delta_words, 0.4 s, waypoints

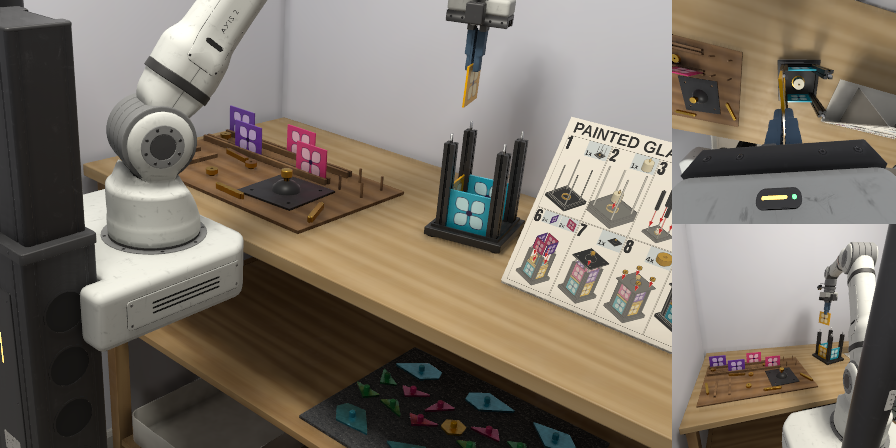R 267 310 1500, -1 100 1, 91 1 -41, 3. Base. Camera 626, 2 39 92, 100 -6 0

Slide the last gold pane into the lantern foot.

R right 63 down 31 near 60 cw 4 tipright 1 close 3 B500500500
